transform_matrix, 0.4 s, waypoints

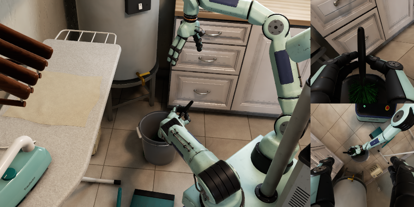R 604 -135 878, 0 0 -100, 0 100 0, 152, tips 0 -92 177, 15 90 178, -15 90 178. L 720 -304 324, 41 -88 -25, -87 -29 -40, 16, tips 0 19 176, 15 -19 178, -15 -19 178. Camera -305 878 1752, 55 -51 -66, -65 -76 4
right matrix: -1.000 0.001 0.000 0.604 0.001 1.000 0.001 -0.135 0.000 0.001 -1.000 0.878; gripper: 0.152; thumb: 0.000 -0.092 0.177; index: 0.015 0.090 0.178; middle: -0.015 0.090 0.178
left matrix: -0.276 -0.872 0.405 0.720 -0.378 -0.289 -0.879 -0.304 0.884 -0.396 -0.250 0.324; gripper: 0.016; thumb: 0.000 0.019 0.176; index: 0.015 -0.019 0.178; middle: -0.015 -0.019 0.178

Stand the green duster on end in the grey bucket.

right matrix: -1.000 0.001 0.000 0.605 0.001 1.000 0.001 -0.134 0.000 0.001 -1.000 0.877
left matrix: -0.276 -0.871 0.405 0.721 -0.381 -0.288 -0.878 -0.306 0.882 -0.397 -0.253 0.324; gripper: 0.003
